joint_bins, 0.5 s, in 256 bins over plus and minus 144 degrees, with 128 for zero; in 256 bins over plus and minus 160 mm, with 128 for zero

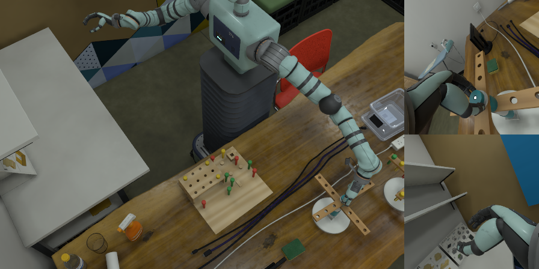R joints 24 44 0 120 135 99 -88, 524 -426 580, 97 -4 -22, -1 -99 15, 42, tips 13 12 104, 18 67 105, 3 67 105. L joints -31 59 48 40 115 -70 -43, 43 811 245, 0 0 -100, -91 -42 0, 27, tips 15 -20 104, 17 -61 106, 3 -59 105. Torso joints 427. Base. Camera 849 931 1809, -28 -41 -87, -80 60 -3

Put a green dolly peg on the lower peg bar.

128 128 128 128 128 128 128 134 128 128 128 128 128 128 128 128 128 128 128 128 127 128 128 128 130 127 135 128 128 123 128 129 123 128 128 128 128 128
